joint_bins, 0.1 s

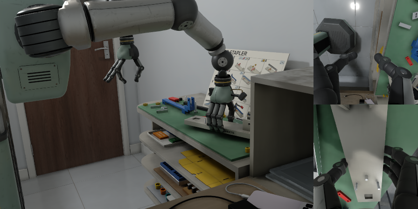R joints 98 3 -125 56 -64 25 -55, 660 -85 826, 0 -1 -100, -93 -36 0, 70, tips 0 -46 145, 23 42 147, 0 42 147, -23 42 147. L joints 134 49 -127 130 -72 20 -15, 421 250 978, 0 0 -100, 100 0 0, 35, tips 0 27 145, 23 -101 130, 0 -25 146, -23 -101 130. Torso joints 685. Base. Camera 23 -1014 1203, 36 90 -25, 92 -39 -6

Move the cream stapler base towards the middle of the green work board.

128 128 130 129 127 127 133 111 128 128 128 128 128 128 128 128 128 128 128 128 128 128 128 128 128 128 128 72 128 128 128 128 128 128 128 128 128 128 128 128 128 128 128 128
